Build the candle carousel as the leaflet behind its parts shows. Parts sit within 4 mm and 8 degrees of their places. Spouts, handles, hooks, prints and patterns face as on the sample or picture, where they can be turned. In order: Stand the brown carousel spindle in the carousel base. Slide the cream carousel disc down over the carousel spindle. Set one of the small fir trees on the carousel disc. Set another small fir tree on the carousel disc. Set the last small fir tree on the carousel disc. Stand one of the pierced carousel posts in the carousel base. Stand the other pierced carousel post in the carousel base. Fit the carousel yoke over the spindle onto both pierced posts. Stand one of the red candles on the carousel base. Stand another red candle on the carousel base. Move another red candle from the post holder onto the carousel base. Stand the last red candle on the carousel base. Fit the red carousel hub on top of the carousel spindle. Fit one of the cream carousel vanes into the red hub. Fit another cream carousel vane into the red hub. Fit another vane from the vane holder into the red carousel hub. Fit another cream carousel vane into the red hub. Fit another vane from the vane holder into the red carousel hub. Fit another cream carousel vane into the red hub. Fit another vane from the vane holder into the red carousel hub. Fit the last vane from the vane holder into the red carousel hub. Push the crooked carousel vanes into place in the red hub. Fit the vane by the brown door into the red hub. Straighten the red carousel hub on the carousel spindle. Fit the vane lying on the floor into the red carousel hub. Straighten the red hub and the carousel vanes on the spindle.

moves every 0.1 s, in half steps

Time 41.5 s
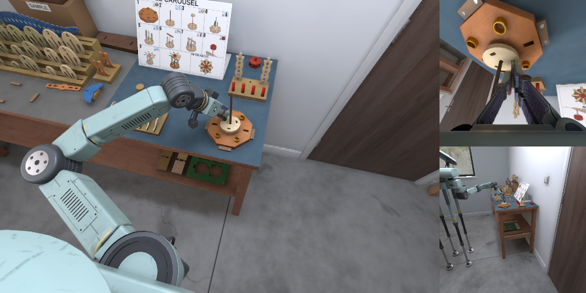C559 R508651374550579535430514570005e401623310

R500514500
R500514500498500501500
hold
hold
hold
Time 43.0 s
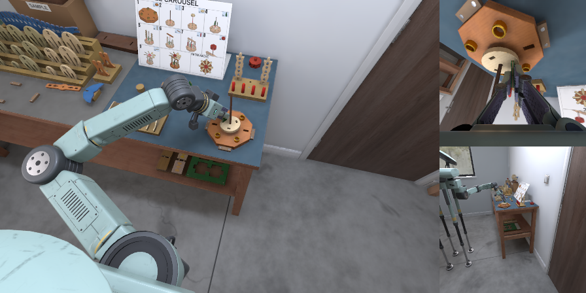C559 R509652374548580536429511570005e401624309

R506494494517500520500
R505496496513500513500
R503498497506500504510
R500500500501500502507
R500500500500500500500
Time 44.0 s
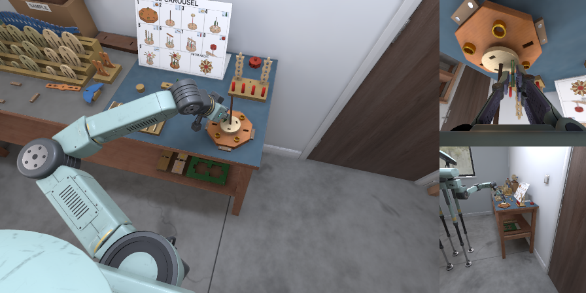C559 R510652373542580542429500570013e403618311

hold
R494490496
R488476489e493494490
R479460480e486492482
R472452479500498500508
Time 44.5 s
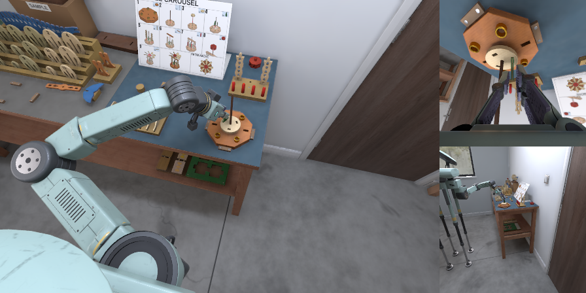C559 R506646370542580542429500570013e401617308

R465462503500486500500
R465476528500474500500
R471492539500466500500
R476500537502462499500
R479502534502460499500
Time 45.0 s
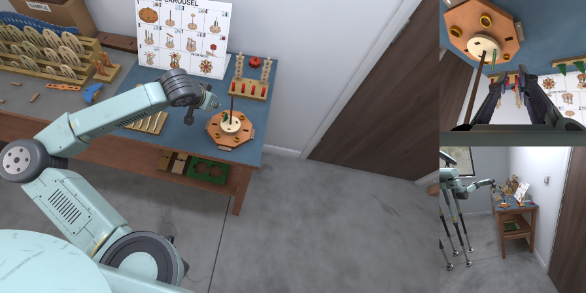C559 R499642377530580552413500549021e400611306

R481500533502460499500
R481502533502460499500
R481502533504460499500
R481504531503460501500
R481504531503460501500
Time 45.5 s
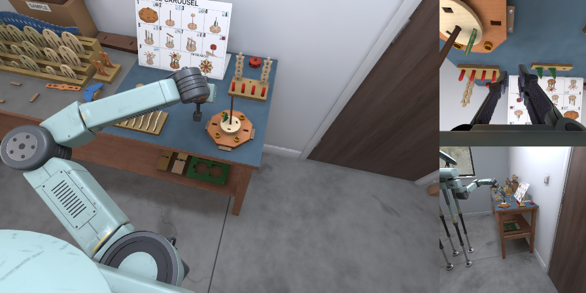C559 R493642386509579561401500514021e406603310

R481504531503460501500
R480504530502462499500
R480504530502460499500
R481504531503460501500
R481506531503462501500e536494528
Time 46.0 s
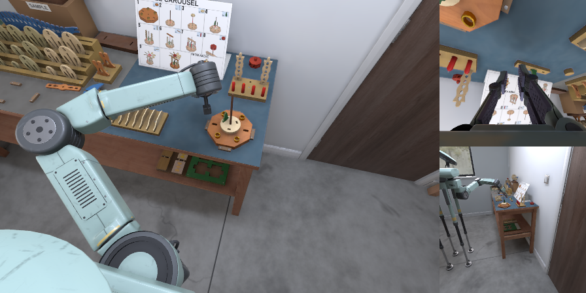C559 R488643394487578561402500479021e414598316

R480506530503462501500e536498528
R480506530503460501500
R482506529503460501500
R483506531503460501500
R482506529503460501500
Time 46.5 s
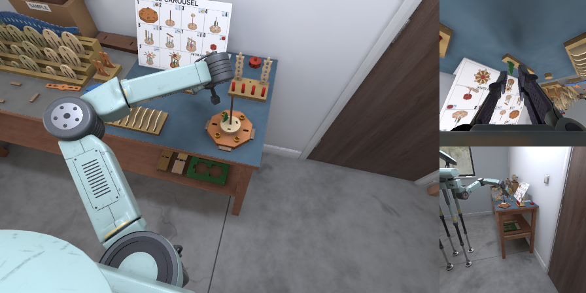C559 R483645402465577554416500446021e425598324

R482506529501462502500
R482506529501462502500
R480506530503460501500
R480506530503462501500
R482506529503462501500
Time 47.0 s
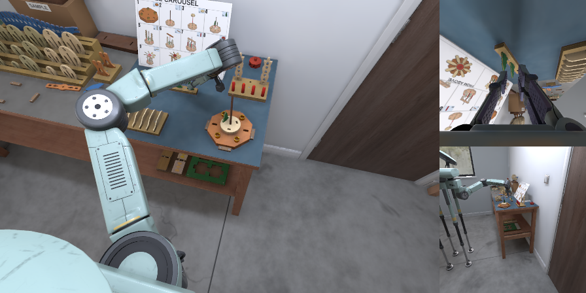C559 R478647410447576539441500420021e437599331

R482506529501462502500
R482506529501460502500
R480508530503462501500
R476512531503468503500
R472516532501472504500
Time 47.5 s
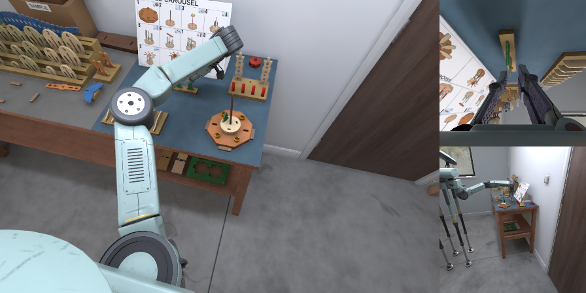C559 R472649418436574519471500404021e452604337

R474520525501484502500
R481520512
R487512504
R494506502
R499502503500500500500
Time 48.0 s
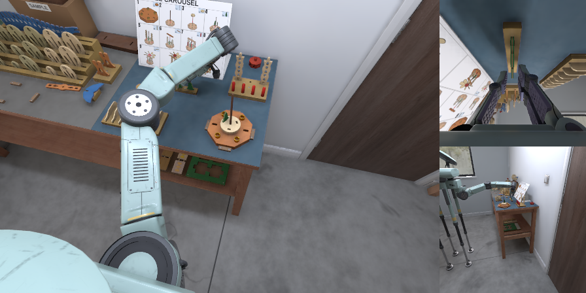C559 R469652421435574517475500403021e455607338

hold
hold
hold
R496504501
R490510503
R483518506
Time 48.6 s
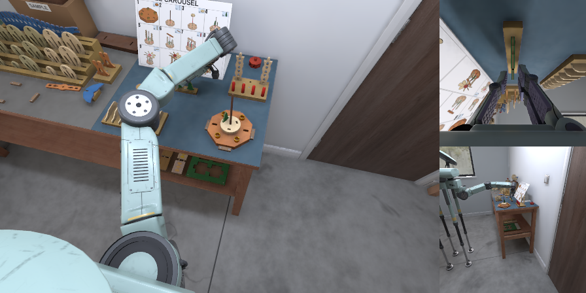C559 R467654421435574516475500403021e455607338

R479524507
R480522504
R486516502
R492508502
R496504501
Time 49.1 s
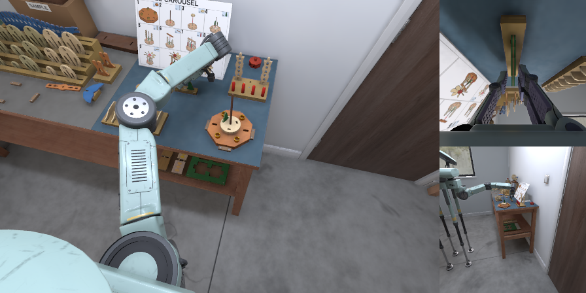C559 R464658422435574516475500403021e452609338

R498502501
R500502500500500500479
R500500500
R500500500
hold
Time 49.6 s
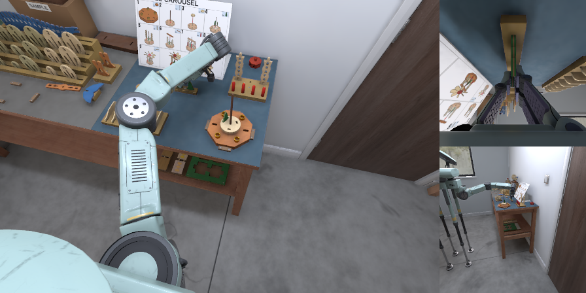C559 R463658422435574516475500403005e452610338

hold
hold
hold
hold
hold
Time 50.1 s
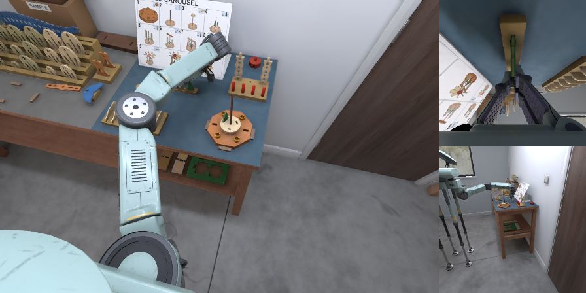C559 R463658422435574516475499403005e452610338

hold
R500496500
R500490500
R500484500
R499480496502498499500
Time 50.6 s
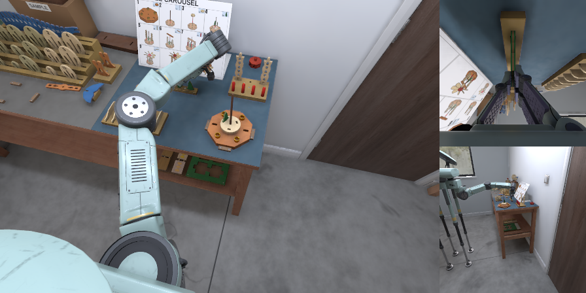C559 R463656422435574516475500403004e452609338

R500474473500494500500
R501474449500488500500e477468486
R500482441498476501500e494460487
R499496446498466501500e511474496
R501504451497460499500e521482501
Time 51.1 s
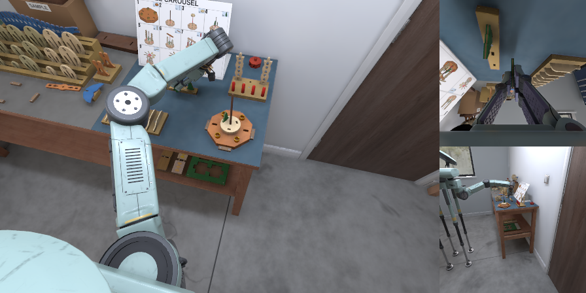C559 R463652410433574504494500400004e450602335

R500506456497458499500e528484502
R501502458497460499500e528484503
R500502460498460501500e520494502
R500504460498460501500e517492501
R500504460497460499500e518484498
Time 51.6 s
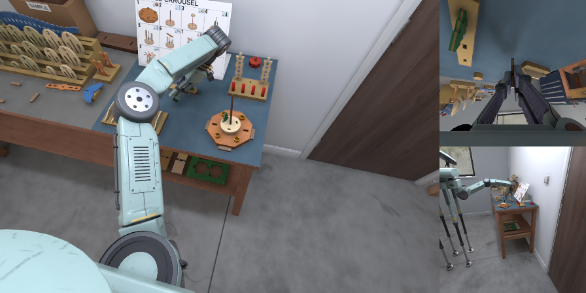C559 R463653399436574478530498405004e455598336

R502502460497460499500e522476495
R502502460497460499500e517478494
R502502460497460499500e513480494
R502502460497460499500e506484494
R502502460500462500500e498484494
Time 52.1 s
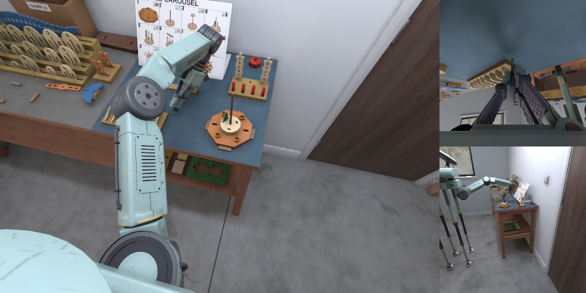C559 R464654388449574456562497422004e459593334

R502504460497460499500e491488492
R502502460497460499500e489486491
R504502461499460498500e481488493
R507500464499466498500e479488492
R507500470499470498500
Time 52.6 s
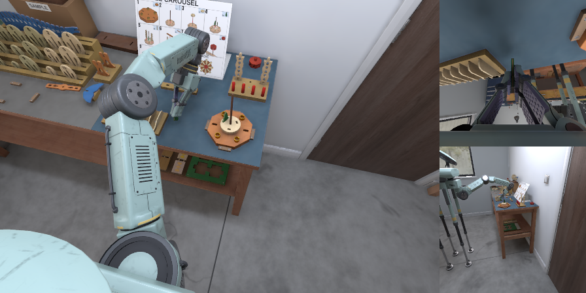C559 R465654378467574442584495446004e455589332

R504500480497478499500
R504500486498486501500
R502500493500494500500
hold
hold
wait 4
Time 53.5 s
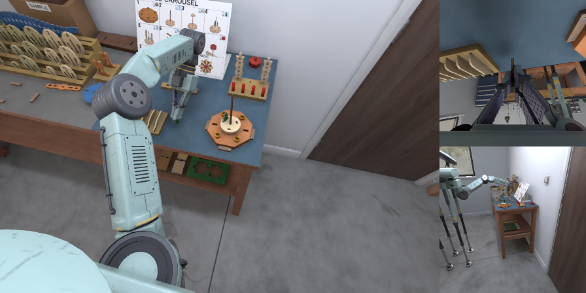C559 R466654376472574439589495454004e452588331

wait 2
R500500500500498500500
hold
R501500497500496500500
R503498497500496500500
R503498495500496500500
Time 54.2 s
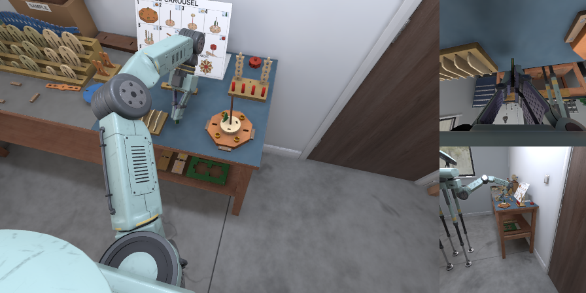C559 R466654375474574438590495456004e452588331

R501500496500496500500
R501500497
R500500500499498498500
R500500500
hold
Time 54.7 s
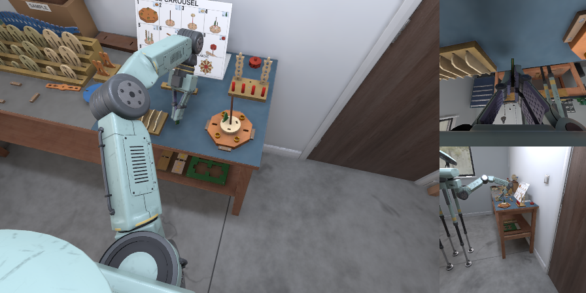C559 R466654375476574437591494458004e451588330

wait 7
R501500497500498500500
Re494504500
R501498497500498500500
R501500497500496500500
R501500497
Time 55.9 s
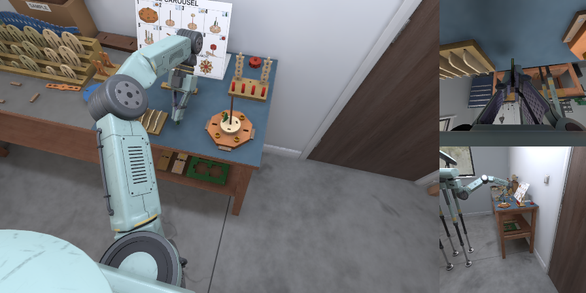C559 R466654374477574437592494460004e450588330

R501500497500498500500
hold
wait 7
R500500500500498500500
R501500497
R501500497500498500500
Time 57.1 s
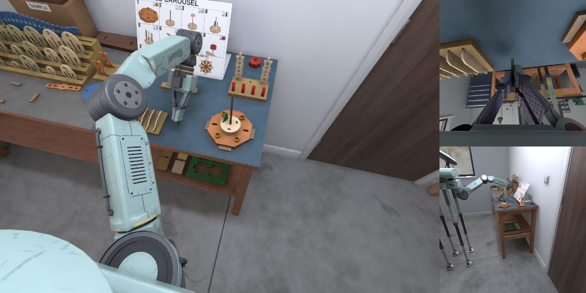C559 R467654374478574436592494462004e450588330

R501498497500496500500
R503498495500492500500e487504500
R502498493500492500500e483506499
R502500493498492501500e487504498
R502500493e491502499
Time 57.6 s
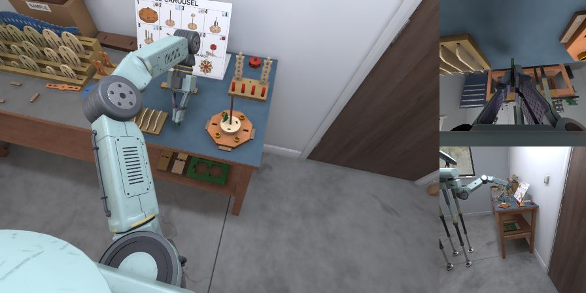C559 R467654372482574435594494468004e447588330

hold
hold
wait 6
R502500499500498500500
R501500497500496500500
R503500495502494499500
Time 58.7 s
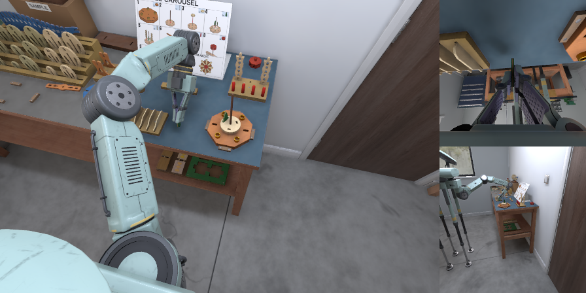C559 R467654372483574434595494469004e447588330

R504498494502492499500e484504497
R508498491499488498500e478510497
R508498487499484498500e469512495
R506498487499484498500e473508494
R506498492500488500500e482506495
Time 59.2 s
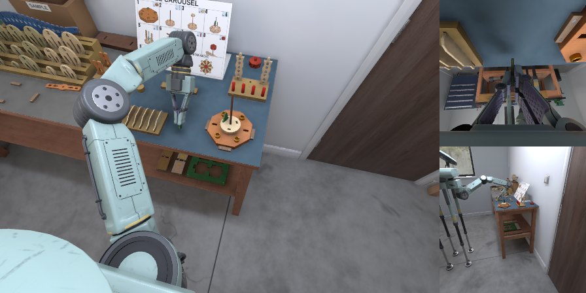C559 R469653369491574434598494480004e441590328

Re491504499
R502500499
R499500498
hold
hold
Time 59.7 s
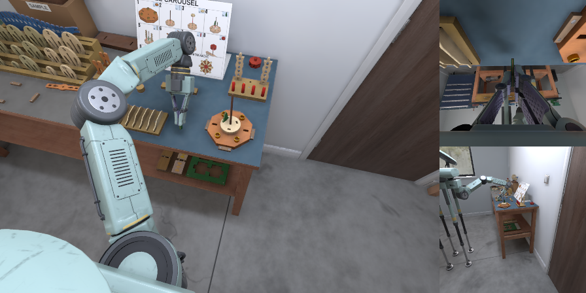C559 R470653369492574433598494482004e440590328

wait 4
R502500499500498500500
hold
R503498497500494500500
R506496494499492498500
R511494488499484498500
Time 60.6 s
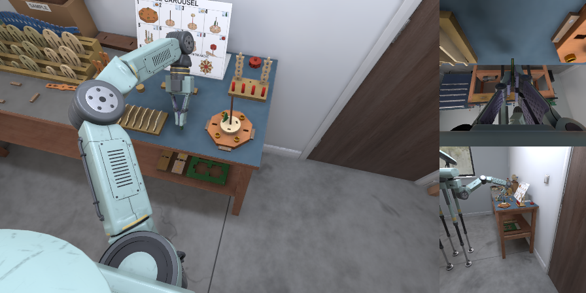C559 R471653368496574433599493487004e439590327

R516494484499476498500e475498487
R519492481499472498500e463504484
R520490483499474498500e468500485
R517492488499480498500e477498488
R512496492500486500500e482502491
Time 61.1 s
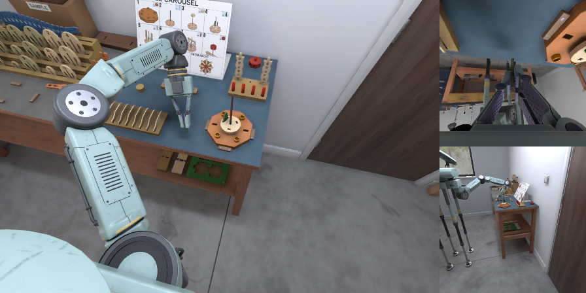C559 R475650364511574433599492508004e432589324

R505498496500492500500
hold
R500500500
hold
hold
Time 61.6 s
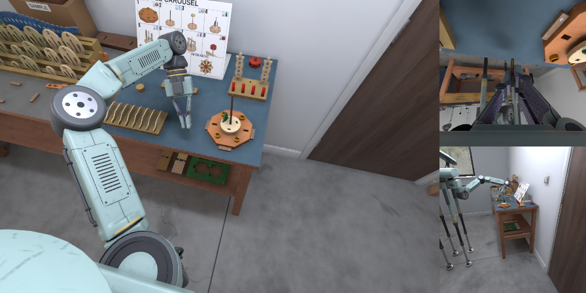C559 R476650363513574434599492510004e430589323

hold
Re494510502
Re482528504
Re477540505
Re475548506
Re479546507
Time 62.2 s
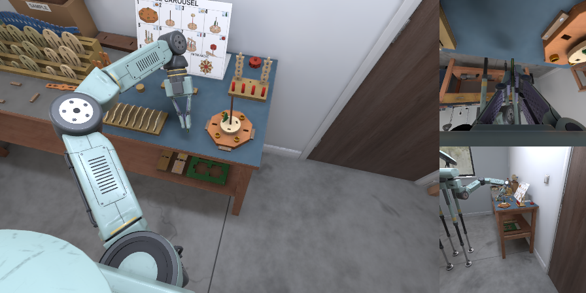C559 R476650363512574434599492510004e426597324

hold
hold
hold
R502500499500498500500
R502498499500496500500
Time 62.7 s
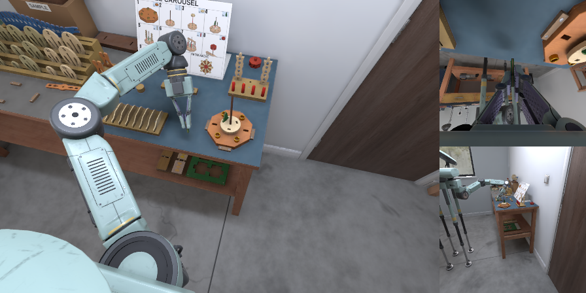C559 R476650363513574434599492511004e425600325

R503498497500494500500
R507496496500492500500
R515494493499484498500
R520490489499476498500
R527486487499468498500
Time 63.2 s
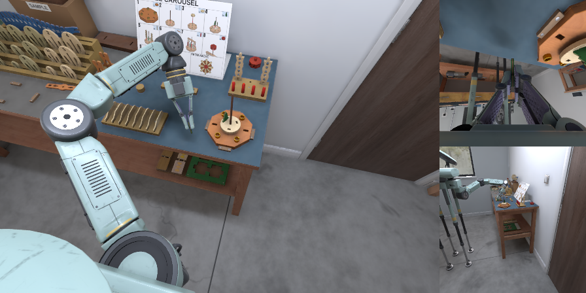C559 R479649361523574436596492525004e422599322

R532484488499462498500
R536484488501460497500
R534484489501460497500
R530484490499466498500e469494470
R525486492499470498500e467512477
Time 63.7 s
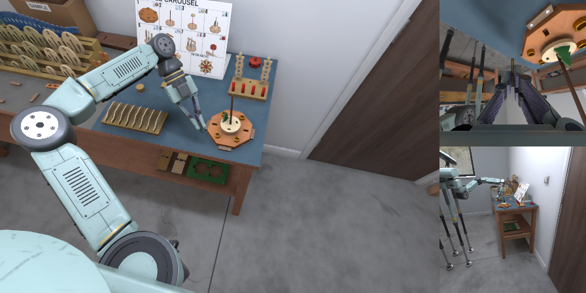C559 R488645358543573448583491555004e415594315

R517492494500478500500e476512483
R511494496500486500500
hold
hold
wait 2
R500500500500498500500
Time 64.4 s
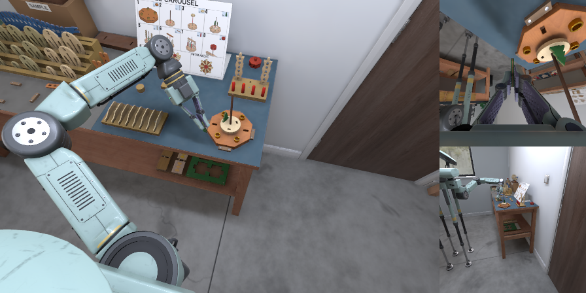C559 R490644358548573452578491562004e411596312

Re494512500
Re487536504
Re484558509
Re487562511
R500502500500502500500e492566513
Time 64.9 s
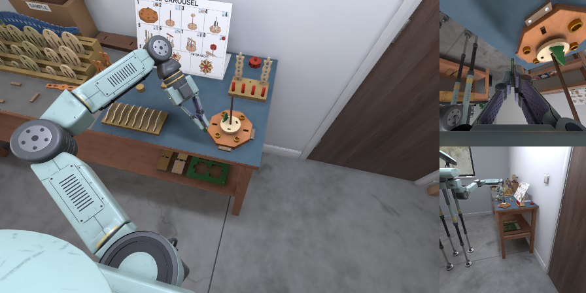C559 R490644358548573452577490563004e408605313

Re495560512
hold
hold
R502498499500500500500
hold
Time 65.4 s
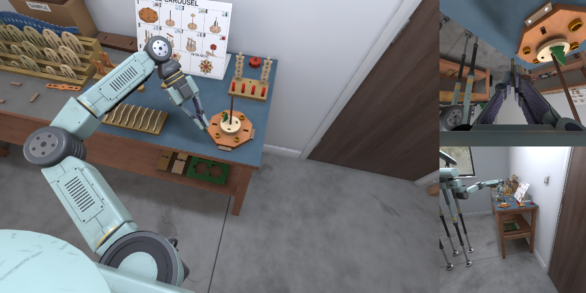C559 R490644358548573452577490563004e408613315

R500500500
hold
R504498499500496500500
R508496498500490500500
R515492495502482499500
R521490493501476497500
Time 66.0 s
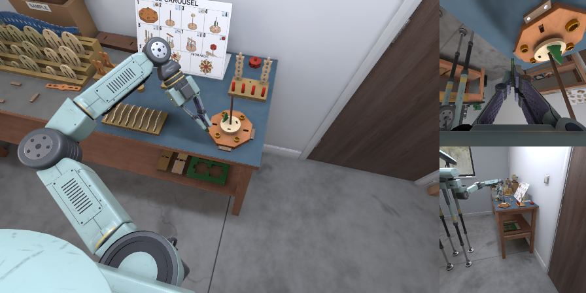C559 R492643357552574457572490569004e406612313

R527488493501468497500
R533488498501462497500
R537490503502462499500
R538492507502462499500e484490478
R538496513501460497500e487488479
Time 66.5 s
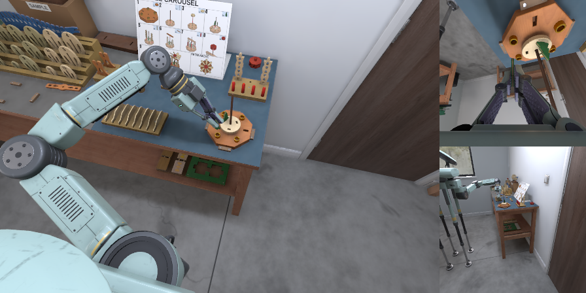C559 R502640357564574478545488589004e401608307

R542500518501460497500
R543512522500468500500
R545524523500476500500
R531532519501486497500
R513530508502494499500
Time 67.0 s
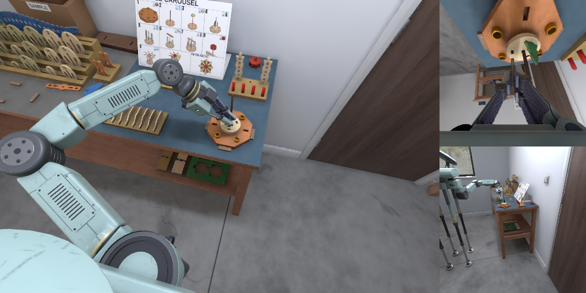C559 R511645363568573493524488596004e402605307

R500518500
R499510498
R500504500
hold
hold
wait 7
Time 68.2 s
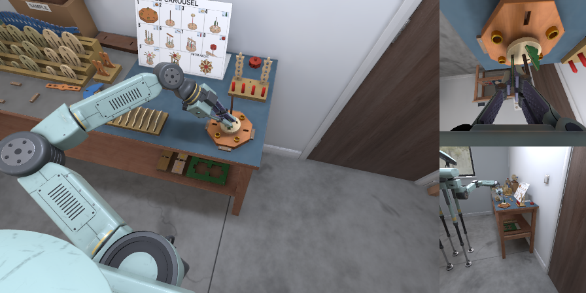C559 R511647362568573493524487596004e402606307

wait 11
R500506500
R500510500501502497500
R500512500
R500512500
R499514498504500501500
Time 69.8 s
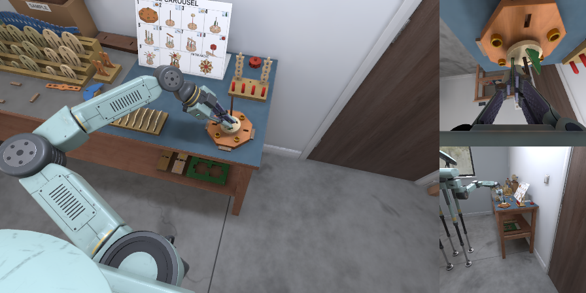C559 R511649362569572493524487596004e402607307

R499516496508500499500
R497518497
R498522501504500501500
R501526502
R501530502503500501500
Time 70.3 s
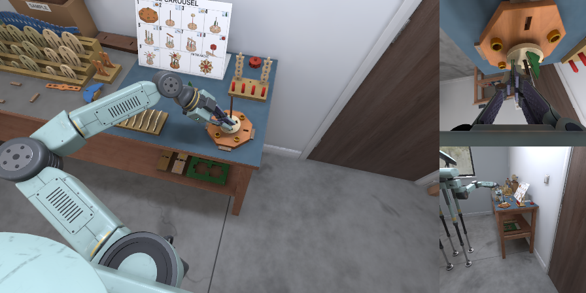C559 R511651362570572497524481595004e400609305

R501524502501500502500
hold
hold
R500530500505500503500
R499538498511500501500
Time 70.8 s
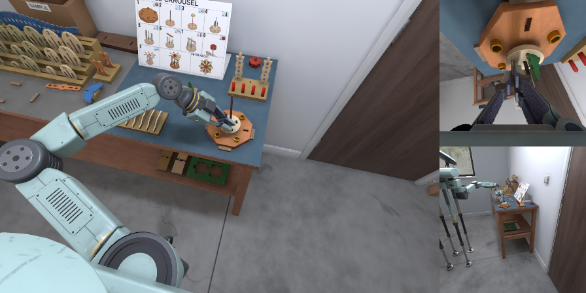C559 R511652362570571499524478595004e399610304

R500536500
hold
R501532502
hold
R501532502499500504500
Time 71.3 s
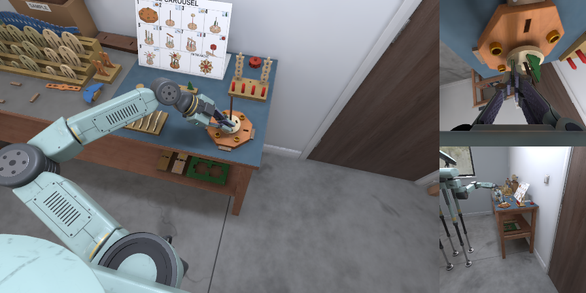C559 R511653361572570502523473593004e398611303

R501538502
R501544502502500506500
hold
hold
hold
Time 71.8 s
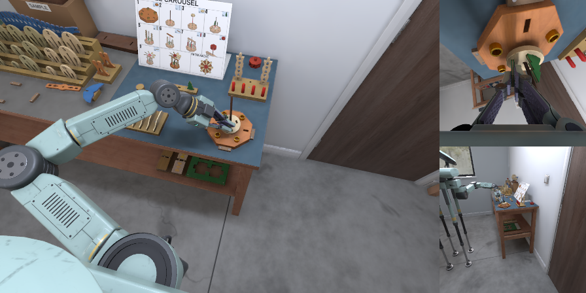C559 R511653361572569504523470593004e397611302

R501532504490500507500
R502518506484500509500
R502506508476500512500
R503496510472500511500
R503494510470500510500
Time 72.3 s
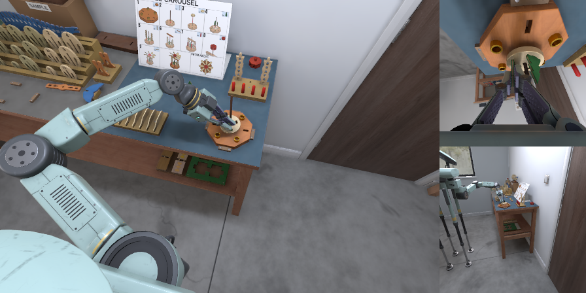C559 R511652363568573491525488596004e402609307

R504494511473500509500
R502496508483500506500
R501498502494500502510
R500500500500500500507
hold
